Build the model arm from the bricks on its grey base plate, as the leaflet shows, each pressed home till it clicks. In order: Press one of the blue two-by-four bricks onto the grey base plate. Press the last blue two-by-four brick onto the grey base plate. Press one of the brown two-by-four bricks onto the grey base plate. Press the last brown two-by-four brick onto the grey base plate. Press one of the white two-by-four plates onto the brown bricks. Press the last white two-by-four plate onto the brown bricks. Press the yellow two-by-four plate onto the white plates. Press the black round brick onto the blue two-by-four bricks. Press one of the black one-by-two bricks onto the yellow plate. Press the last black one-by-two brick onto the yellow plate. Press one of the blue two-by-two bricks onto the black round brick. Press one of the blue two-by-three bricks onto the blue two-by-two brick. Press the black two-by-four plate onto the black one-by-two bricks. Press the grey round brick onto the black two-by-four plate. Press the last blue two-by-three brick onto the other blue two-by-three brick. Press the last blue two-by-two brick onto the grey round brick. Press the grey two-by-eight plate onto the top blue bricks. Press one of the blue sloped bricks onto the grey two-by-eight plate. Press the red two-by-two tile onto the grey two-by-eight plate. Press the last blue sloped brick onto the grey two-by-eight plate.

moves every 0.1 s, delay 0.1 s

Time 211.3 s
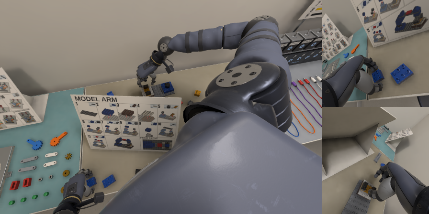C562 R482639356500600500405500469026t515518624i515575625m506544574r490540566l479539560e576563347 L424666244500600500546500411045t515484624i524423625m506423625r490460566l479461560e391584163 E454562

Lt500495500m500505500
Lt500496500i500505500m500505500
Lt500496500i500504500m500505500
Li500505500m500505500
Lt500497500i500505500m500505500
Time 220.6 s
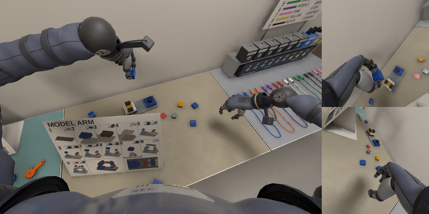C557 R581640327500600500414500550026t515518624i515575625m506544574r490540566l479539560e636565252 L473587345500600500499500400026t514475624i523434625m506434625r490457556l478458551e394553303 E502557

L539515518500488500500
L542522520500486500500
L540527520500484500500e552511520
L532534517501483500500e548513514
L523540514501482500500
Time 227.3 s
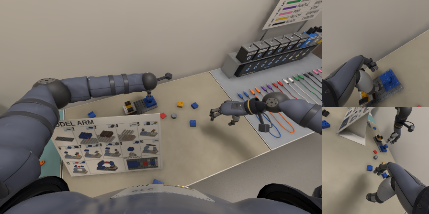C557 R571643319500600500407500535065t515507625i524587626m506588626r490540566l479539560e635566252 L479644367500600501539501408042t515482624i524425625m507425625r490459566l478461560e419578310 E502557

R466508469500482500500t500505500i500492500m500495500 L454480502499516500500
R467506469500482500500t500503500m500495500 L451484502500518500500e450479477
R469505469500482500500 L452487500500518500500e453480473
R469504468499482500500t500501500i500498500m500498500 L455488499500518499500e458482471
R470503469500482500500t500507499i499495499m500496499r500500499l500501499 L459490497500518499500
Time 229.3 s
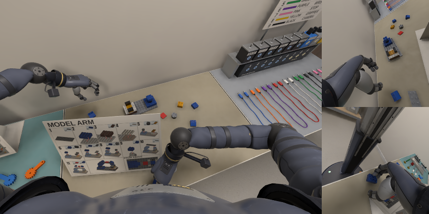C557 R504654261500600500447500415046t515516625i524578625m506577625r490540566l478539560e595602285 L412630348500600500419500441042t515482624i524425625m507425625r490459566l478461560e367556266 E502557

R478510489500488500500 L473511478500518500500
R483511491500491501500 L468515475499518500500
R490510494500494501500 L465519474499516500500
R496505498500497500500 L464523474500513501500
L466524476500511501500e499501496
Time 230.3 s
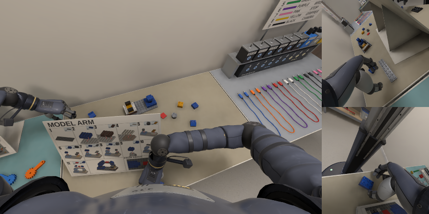C557 R495659256500600500464500407046t515516625i524578625m506577625r490540566l478539560e578607289 L381649325500600500402500482042t515482624i524425625m507425625r490459566l478461560e365559259 E502557

hold
hold
R501505499
R502511499
R502514500
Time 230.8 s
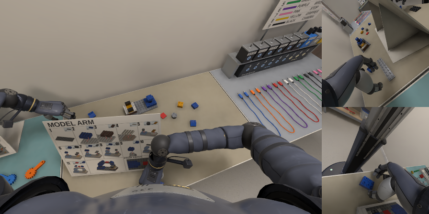C557 R495661256500600500464500407046t515516625i524578625m506577625r490540566l478539560e578607289 L380650325500600500402500482042t515482624i524425625m507425625r490459566l478461560e365560259 E502557

R501514500
R501511500
R500507500
R500503500
R500501500
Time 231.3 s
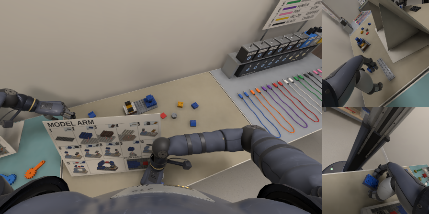C557 R495667256500600500464500407046t515516625i524578625m506577625r490540566l478539560e578609287 L380650325500600500402500482042t515482624i524425625m507425625r490459566l478461560e365560259 E502557

Rt500505500i500496501m500495500
hold
Rt500505500i500495500m500495500
Rt500505500i500493500m500495500
Rt500504500i500493500m500495500
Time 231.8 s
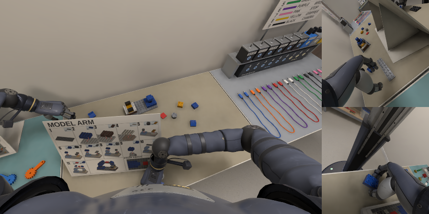C557 R496667256500600500464500407036t515521625i524573626m506571626r490540566l478539560e578609287 L380650325500600500402500482042t515482624i524425625m507425625r490459566l478461560e365560259 E502557

Rt500505500i500494500m500495500
Rt500505500i500493500m500494500
Rt500505499i500497499m500498499r500500499
Rt501514496i499493498m500494497r500500497l500501498
Rt502524492i498490496m500491495l501500497
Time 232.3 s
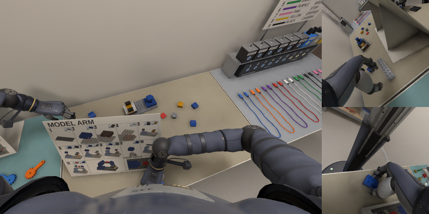C557 R496667256500600500464500407028t515523625i524567626m506567626r490540566l478539559e578609287 L380650325500600500402500482042t515482624i524425625m507425625r490459566l478461560e365560259 E502557

Rt503525492i498488496m500489495r500500497l501501497
Rt503525492i498487496m500488496r500500497l501501497
Rr500500497
Rm499488496r500500497l500500498
Rr500500497l500500498
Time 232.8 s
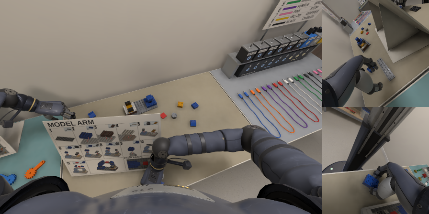C557 R496667256500600500464500407026t515526624i524567625m507567625r490540561l479540555e578609287 L380650325500600500402500482042t515482624i524425625m507425625r490459566l478461560e365560259 E502557

R500498500
R500488500r500501497l500501498
R502478501
R510472506500504500500
R519471512500509500500r499501499l500501499
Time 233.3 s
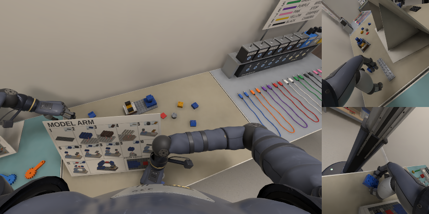C557 R496660257500600500463500407026t515526624i524567625m506567625r490541557l478541552e579607288 L380650325500600500402500482042t515482624i524425625m507425625r490459566l478461560e365560259 E502557

R529477520500514500500
R536484525499517500500 L501499500500501500500
R538489527499518500500r500501499
R536491528500518500500
R531492530500518500500
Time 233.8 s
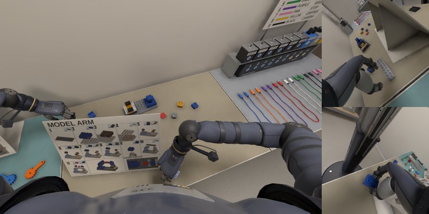C557 R513650269500600500438500422026t515526624i524567625m506567625r490542556l478542551e601598284 L380650325500600500402500483042t515482624i524425625m507425625r490459566l478461560e365560259 E502557

R525492531500518500500
R519493534500518500500
R514495537500518499500
R509496539500518499500
R504496541500518500500
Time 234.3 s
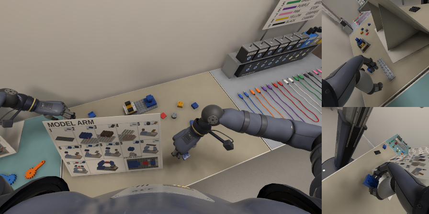C557 R525646288500600500415500447026t515526624i524567625m506567625r490542556l478542551e616588276 L380650325500600500402500483042t515482624i524425625m507425625r490459566l478461560e365560259 E502557

R498497543501518500500
R492498545501518500500e492499512
R487498547500518500500e487501517
R484499548500519500500e483503518
R482500547501519500500
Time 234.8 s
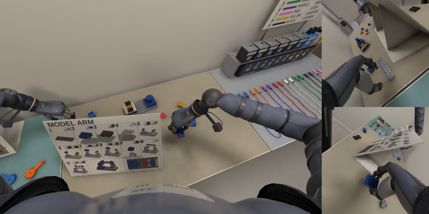C557 R521645313500600499402500480026t515526624i524567625m506567625r490542556l478542551e613587281 L380650325500600500402500483042t515482624i524425625m507425625r490459566l478461560e365560259 E502557

R480500546501518500500
R480500542501518500500
R480499539501518500500
R480499536501518500500
R480499533501519500500
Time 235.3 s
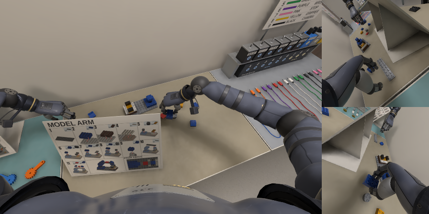C557 R510645336500600499401500515026t515526624i524567625m506567625r490542556l478542551e601590291 L380650325500600500402500483042t515482624i524425625m507425625r490459566l478461560e365560259 E502557

R481499530501519500500
R482499527501518500500
R482499524501518500500
R481499521501518500500
R481498519501518500500
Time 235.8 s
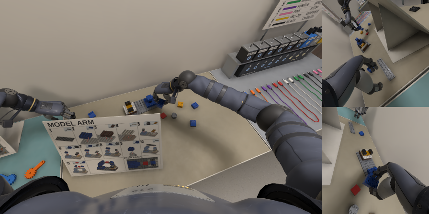C557 R500645352500600499412500548026t515526624i524567625m506567625r490542556l478542551e589592297 L380650325500600500402500483042t515482624i524425625m507425625r490459566l478461560e365560259 E502557

R482498517501519500500
R483499514501519500500
R483499513500518500500e477503506
R483499512500518499500e476502506
R483499512501518499500e474503505
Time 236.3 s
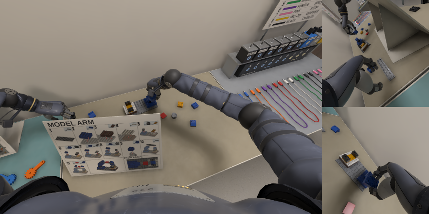C557 R490644361500600499434500575026t515526624i524567625m506567625r490542556l478542551e576594300 L380650325500600500402500483042t515482624i524425625m507425625r490459566l478461560e365560259 E502557

R484501511501517500500
R486503509500514500500t502524492r500501500
R491509506500509500500
R496514503501505500500
R499510501
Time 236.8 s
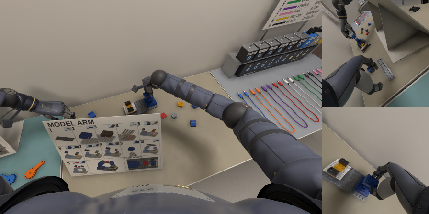C557 R483646365500600500455500589026t515526624i524567625m506567625r490543556l478542551e564596302 L380650325500600500402500483042t515482624i524425625m507425625r490459566l478461560e366560259 E502557

R500503500
R500500500500500500500
hold
hold
R500502500
R501504501500499500500
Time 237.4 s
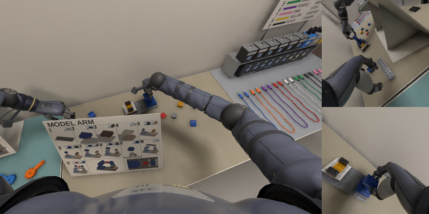C557 R483648366500600500456500590026t515526624i524567625m506567625r490543556l478542551e563597301 L380650325500600500402500483042t515482624i524425625m507425625r490459566l478461560e365560259 E502557

R501504501
R500503501
R500502501
R500502501
R501502500
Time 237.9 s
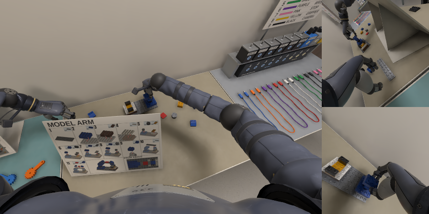C557 R483650366500600500455500589026t515526624i524567625m506567625r490543556l478542551e562597301 L380650325500600500402500483042t515482624i524425625m507425625r490459566l478461560e365560259 E502557

R501502499
hold
hold
R501504500t503534487i498481494m499483492
R501506500t504539483i497479493m499480491
R501509500t504540482i497478492m499480491
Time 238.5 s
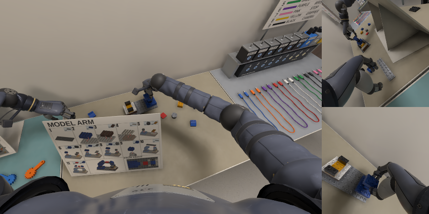C557 R483651366500600500455500589025t515526624i524566625m506566625r490543556l478542551e562598301 L380650325500600500402500483042t515482624i524425625m507425625r490459566l478461560e365560259 E502557

R502512500
R502513500
R503513500
hold
hold
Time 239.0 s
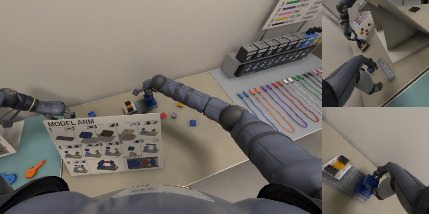C557 R483652367499600501455499589025t515526624i524566625m505566625r490543556l478542551e562598301 L380650325500600500402500483042t515482624i524425625m507425625r490459566l478461560e365560260 E502557

R502509500
R502505500
R501502500
R501500500t504531488i498483495m501485494
R501499500t501511497i499494498m500495498
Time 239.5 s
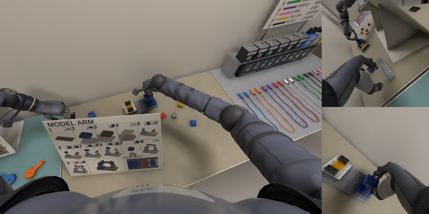C557 R483651366500600500455500589025t515526624i524566625m505566625r490543556l478542551e562598300 L380650325500600500402500483042t515482624i524425625m507425625r490459566l478461560e365560259 E502557

Rt500499500i500501500m500501500
R500499500t499498500i500502500m499502500
Rt500498500i500503500m499503500
Rt500497500i500504500m499504500
Rt500493500i500507500m500507500r500498503l501498502
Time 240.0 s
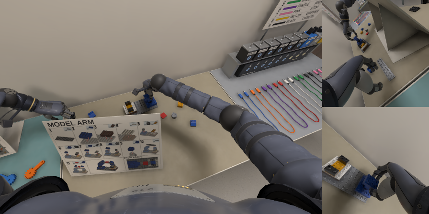C557 R483651366500600500455500589031t515523624i524569625m504569625r490543556l478542551e562598300 L380650325500600500402500483042t515482624i524425625m507425625r490459566l478461560e365560259 E502557

Rt500495500i500505500m501505500r500499503l500499503
Rm502503500r500498507l500498506
Rr500500504l500500504 Li500499500
Rt500501500r500500504l500500502 Lt500502500i500496501m500503499
Rr500500502l501500502 Lt500510501i498487502m499516490
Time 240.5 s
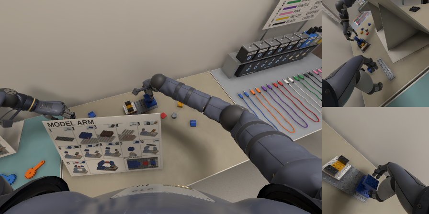C557 R483651366500600500455500589042t515518624i524575625m506575625r490541563l478540557e562598300 L380650325500600500402500483042t515482624i524425625m507425625r490459566l478461560e365560259 E502557

Rr500500502l500500502 Lt500521501i495480501m498526475
Lt500526499i493478499m499527459
Rr500499501l500500501 Lt500520498i494482497m502515462
Rr500499501 Li496490497m501503478
Lm500501491
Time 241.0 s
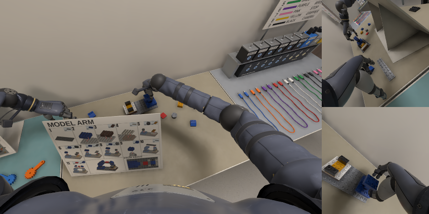C557 R483651366500600500455500589041t515518624i524575625m506575625r490541565l478540559e562598300 L380650325500600500402500483068t515510624i516396624m506456580r490459566l478461560e365560259 E502557

Rr500500501l501499501 Lm500501496
L500500499t500496501i500502500
R500492500 L500501492500502500500t500485502i500510501
R501480500 L501501481500506500500t500484499i500512500
R510476497500497500500e517490505 L501503468500511500500t500487495
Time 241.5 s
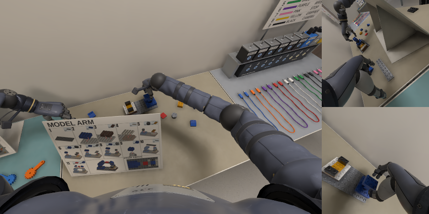C557 R483648366500600500455500589041t515518624i524575625m506575625r490540566l479539560e562598300 L380650322500600500401500485057t515503625i515405626m506457574r490459566l478461560e365560258 E502557

R522480492500492500500 L501506458500514500500t500490489i500509490
R534491487500487500500 L499506452499515500500t501489484i501512482
R543502482500483500500 L495503449499515500500t501488487i501510484
R546509478499482500500 L491500449500514500500t501487492i501509491
R545510475499482500500 L488497449500513500500t501490497i501510498
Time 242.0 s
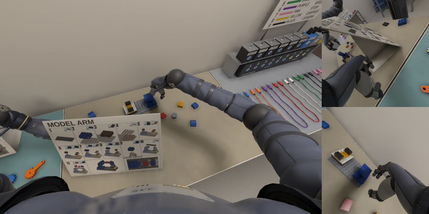C557 R499643360500600501437500578041t515519624i524575625m506575625r490540566l479539560e580595299 L379652298500600500401500511028t516483608i516423608m506457574r490459566l478461560e362555247 E502557

R539509473499483500500 L486495449499512500500t500496500i500505500
R532508471499484500500e537491482 L486494449499512500500i501505500
R523509475500487500500 L496495452500514499500t500501500i501504500e500486475
R516510482500491500500 L511497456500516499500e502486477
R509507489499495500500 L525500464499518500500t501497500i500502500
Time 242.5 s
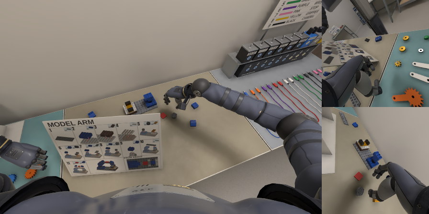C557 R517648346500600501418500557041t515519624i524575625m506575625r490540566l479539560e601592289 L374650271500600501407500536017t517477607i518433608m506457574r490459566l478461560e362545233 E502557

R504503496 L535502470499518501500t500499500
L542503478500518500500t500494499i500506498m500500499r500500499l501499499
L546504481499518500500t500499500i500501500m500499500r500501500l501500500
L549506484499518500500i500499500m500500501
L550506485500517499500t500500501m500500501r500500501
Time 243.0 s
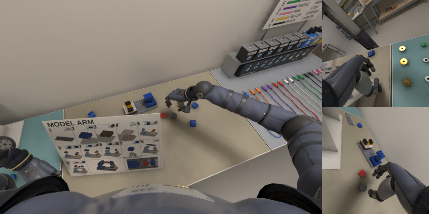C557 R518649344500600500416500555041t515519624i524575625m506575625r490540566l479539560e604591287 L396651257499600500425499566011t517473606i518436607m506456574r490460566l479461559e362542230 E502557

L551506488500517499500
L552506490500517500500t500499500
L552506491499516500500
L552507492499516500500
L552507492500516500500e514544546
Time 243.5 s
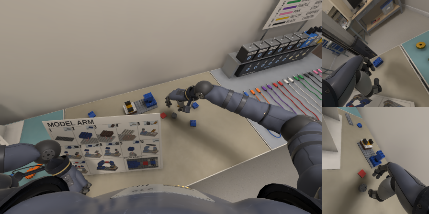C557 R518649344500600500416500555041t515519624i524575625m506575625r490540566l479539560e604591287 L424655251499600500450500586012t517473607i518434607m506457574r490460566l479461560e362554244 E502557

L552507492500516499500
R500500500 L552507493500516500500
L552508492500515500500
L548508493500514500500
L543508494500513500500
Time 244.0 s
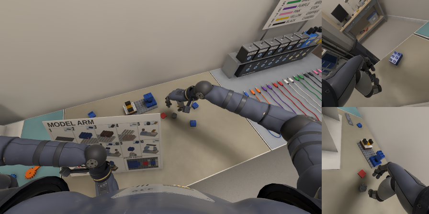C557 R518649344500600500416500555041t515519624i524575625m506575625r490540566l479539560e604591287 L453660246499600500478500597012t517472607i518434607m506457574r490460566l479461560e376581269 E502557

L535508495500511499500
L525509496500508499500
L514506497500504500500
L505502499
L501501500
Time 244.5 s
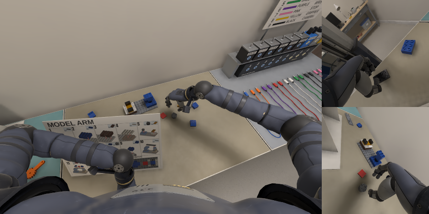C557 R518649344500600500416500555041t515519624i524575625m506575625r490540566l479539560e604591287 L467663244499600500493499600012t517472607i518434607m506457574r490460566l479461560e394597282 E502557

hold
hold
L500503501
L500509502499501499500
L501513501
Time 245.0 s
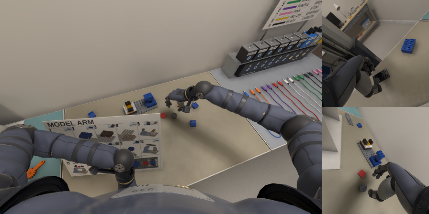C557 R518649344500600500416500555041t515519624i524575625m506575625r490540566l479539560e604591287 L467665245500600500493500600012t517472607i518434607m506457574r490460566l479461560e394597282 E502557

L501515500
L500514500
L500510500
L500506500
hold
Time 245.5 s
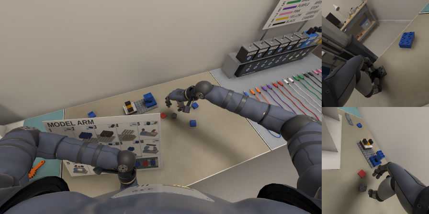C557 R518649344500600500416500555041t515519624i524575625m506575625r490540566l479539560e604591287 L467671245500600499493501600012t517472606i518434607m506457574r490460566l479461560e396600281 E502557

hold
Lt500495500i500504501
hold
Li500499501
Lt500500499i500501500
Lt501497498i501504498m500500498r500500498l500499498
Lt501494497i501508497m500500497r500500497l500500497
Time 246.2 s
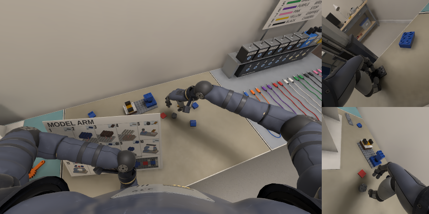C557 R518649344500600500416500555041t515519624i524575625m506575625r490540566l479539560e604591287 L467671245500600499493501600009t517470606i518435607m506457574r490460566l479461560e396600281 E502557

Lt501492497i502509497m500500497r500500497
Li501507498m500500497r500500497l501500497
Lm500500497r500500497
Lt501492497i501508497m500500497r500500497l501499498
Lm500500497r500500497l500500498
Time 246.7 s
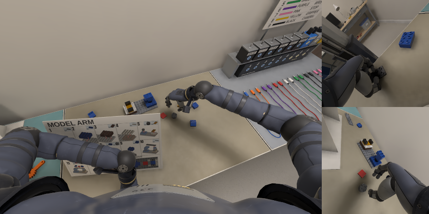C557 R518649344500600500416500555041t515519624i524575625m506575625r490540566l479539560e604591287 L467672245500600499493501600007t518469606i518437607m506457569r490460561l479461555e396600281 E502557

L499498500m500500497l500500498
L499487500m500500497r500499497l500500498
L499474502t500494497i501506497m500500497l500499498
L495465509500498500500t500497498i501503498r500499498
L490460515500496500500i501503499m500499498r500499499l500499499
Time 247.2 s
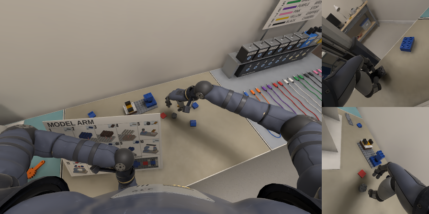C557 R518649344500600500416500555041t515519624i524575625m506575625r490540566l479539560e604591287 L467664246500600500493500600007t518469606i518437607m506457564r490459558l479460552e394598281 E502557

L485459522500494500500t500496498i501504498l500499499
L482459527500493500500t500495498i501505498m500499499r499499499
L480460529500493501500t500494497i501506497r499499499
L480460530500493501500t500493497i501507497
L481460530500493500500i501508496r500499499
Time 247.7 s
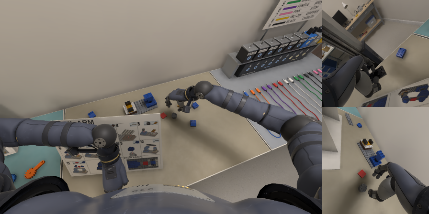C557 R518649344500600500416500555041t515519624i524575625m506575625r490540566l479539560e604591287 L458641259500600500481500598007t518469606i518437607m506455563r490458556l478459551e382581280 E502557

L481460530500493500500t500492496
L481460530499492500500t501491496i502509496
L481460531499491501500
L482460531500491501500
L483460532500490500500e492475490
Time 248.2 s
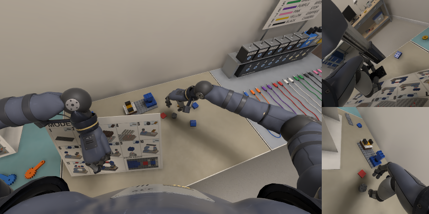C557 R518649344500600500416500555041t515519624i524575625m506575625r490540566l479539560e604591287 L447619276500600500467500594007t518469606i518437608m506455563r490457556l478459551e371564273 E502557

L485459532500489500500e494480492
L486459532500488500500e496485494
L489459532500486500500e498486498
L493459531500484501500
L500464527499482501500
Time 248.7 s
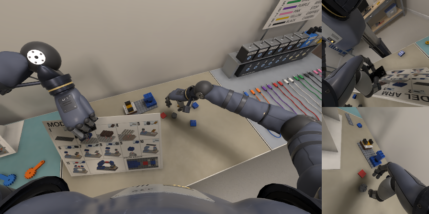C557 R518649344500600500416500555041t515519624i524575625m506575625r490540566l479539560e604591287 L440596293501600500446500584007t518469606i519437608m506455563r490457556l478459551e368553269 E502557

L507471522500481500500
L513480516500482500500i501509496
L517488511500482500500t501492497i501508496
L518496511500481500500t500493498i501507497
L517504514500481500500t500494498l500499500
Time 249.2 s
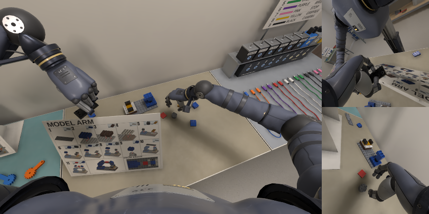C557 R518649344500600500416500555041t515519624i524575625m506575625r490540566l479539560e604591287 L446585302500600500420500561007t518469606i518437608m506455563r490457556l478459551e369550271 E502557

L515511517500482500500i501506497
L512516520501482500500i501507497
L509521523501481499500t501492496i501508496
L507526525501481499500i501509496
L506530528501482500500t501491495
